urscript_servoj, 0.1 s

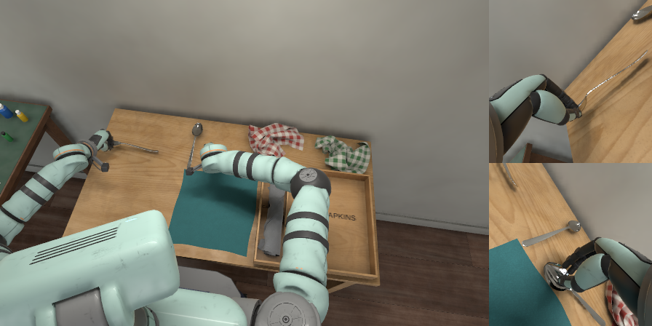R joints 82 27 -92 83 62 -62 92, 540 11 39, -4 -1 -100, 95 29 -4, 12, tips 12 27 104, 18 51 106, 4 51 105. L joints 19 54 -20 100 42 -52 48, 544 354 52, 26 -1 -97, -97 3 -26, 0, tips 13 -33 104, 14 -43 105, 3 -43 104. Torso joints 267. Base. Camera 52 -138 985, 47 3 -88, 14 -99 3
servoj([1.4296, 0.4785, -1.6083, 1.4435, 1.0779, -1.0804, 1.6135]) # right
rq_move(219) # right
set_thumb([0.012, 0.027, 0.104]) # right
set_index([0.018, 0.051, 0.106]) # right
set_middle([0.004, 0.051, 0.105]) # right
servoj([0.3267, 0.9466, -0.3565, 1.7433, 0.7376, -0.9047, 0.8418]) # left
rq_move(255) # left
set_thumb([0.013, -0.033, 0.104]) # left
set_index([0.014, -0.043, 0.105]) # left
set_middle([0.003, -0.043, 0.104]) # left
set_torso([0.267])
set_base([0.000, 0.000, 0.0000])

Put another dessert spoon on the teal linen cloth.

servoj([1.4622, 0.4453, -1.6032, 1.3489, 1.2588, -1.0821, 1.4760]) # right
rq_move(201) # right
set_thumb([0.012, 0.024, 0.104]) # right
set_index([0.019, 0.054, 0.106]) # right
set_middle([0.004, 0.054, 0.105]) # right
servoj([0.3284, 0.9538, -0.3513, 1.7608, 0.7485, -0.9235, 0.8526]) # left
set_thumb([0.014, -0.047, 0.098]) # left
set_index([0.016, -0.031, 0.099]) # left
set_middle([0.003, -0.039, 0.103]) # left
